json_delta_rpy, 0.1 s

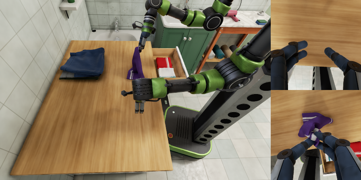R 536 -19 1064, 19 6 -98, 20 -98 -2, 0, tips 0 -10 145, 12 4 146, -12 4 146. L 452 328 952, 0 0 -100, 29 -96 0, 36, tips 0 27 146, 12 -26 147, -12 -26 147. Base. Camera 380 705 1564, 15 -60 -78, -96 -28 3

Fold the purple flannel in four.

{"right": {"position": {"x": 6.2, "y": 0.1, "z": -4.6}, "rotation": {"roll": -0.1, "pitch": -0.1, "yaw": 0.3}}}
